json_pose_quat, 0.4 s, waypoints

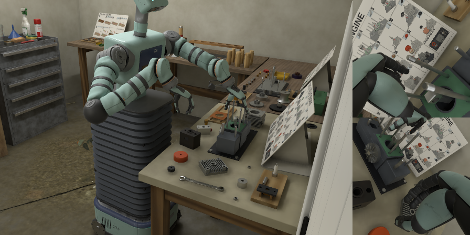R 415 -221 192, 0 0 -100, 91 42 0, 23, tips 12 21 105, 18 57 105, 4 57 105. L 574 -18 163, 0 13 -99, -100 -6 -1, 61, tips 13 10 103, 12 -89 104, 5 -37 63. Base. Camera 979 -1270 694, -45 79 -41, 86 50 3
{"right": {"position": [0.415, -0.221, 0.192], "rotation": [0.000, 0.541, 0.841, 0.001], "gripper": 0.023, "thumb": [0.012, 0.021, 0.105], "index": [0.018, 0.057, 0.105], "middle": [0.004, 0.057, 0.105]}, "left": {"position": [0.574, -0.018, 0.163], "rotation": [0.046, -0.727, 0.684, 0.045], "gripper": 0.061, "thumb": [0.013, 0.010, 0.103], "index": [0.012, -0.089, 0.104], "middle": [0.005, -0.037, 0.063]}, "base": [0.000, 0.000, 0.000]}

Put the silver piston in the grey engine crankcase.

{"right": {"position": [0.416, -0.220, 0.192], "rotation": [0.001, 0.541, 0.841, 0.000], "middle": [0.004, 0.057, 0.106]}, "left": {"position": [0.575, -0.018, 0.173], "rotation": [0.046, -0.727, 0.683, 0.046], "gripper": 0.060, "thumb": [0.013, 0.011, 0.103]}}
